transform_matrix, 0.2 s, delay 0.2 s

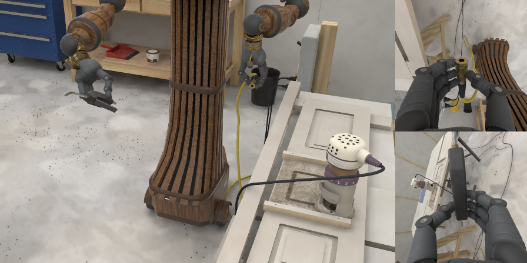R 778 6 1025, 48 73 -49, 31 -66 -69, 17, tips 0 -19 144, 23 17 146, 0 17 146, -23 16 146. L 270 363 948, -15 5 -99, 1 -100 -5, 14, tips 0 18 143, 23 -16 146, 0 -14 146, -23 -10 146. Camera 1917 706 1611, -84 -29 -47, -34 94 3
right matrix: 0.824 0.306 0.478 0.778 -0.178 -0.661 0.729 0.006 0.539 -0.685 -0.490 1.025; gripper: 0.017; thumb: 0.000 -0.019 0.144; index: 0.023 0.017 0.146; middle: 0.000 0.017 0.146; ring: -0.023 0.016 0.146
left matrix: 0.989 0.012 -0.150 0.270 0.020 -0.999 0.049 0.363 -0.149 -0.051 -0.988 0.948; gripper: 0.014; thumb: 0.000 0.018 0.143; index: 0.023 -0.016 0.146; middle: 0.000 -0.014 0.146; ring: -0.023 -0.010 0.146

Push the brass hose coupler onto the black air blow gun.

right matrix: 0.823 0.307 0.478 0.778 -0.178 -0.660 0.730 0.006 0.540 -0.685 -0.489 1.025; gripper: 0.003; thumb: 0.000 0.014 0.127; index: 0.023 -0.004 0.137; middle: 0.000 -0.004 0.138; ring: -0.023 -0.004 0.138
left matrix: 0.996 0.000 -0.090 0.319 0.000 -1.000 0.000 0.353 -0.090 0.000 -0.996 0.952; gripper: 0.000; thumb: 0.000 -0.013 0.127; index: 0.023 0.003 0.138; middle: 0.000 0.004 0.138; ring: -0.023 0.011 0.135
